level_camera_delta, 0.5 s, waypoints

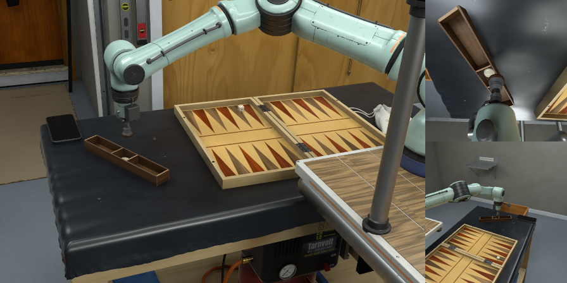R -200 601 1176, 0 100 0, 78 0 62, 0. Camera 670, 1 46 89, 100 -3 0

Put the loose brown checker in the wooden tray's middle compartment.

R494510471500500500500
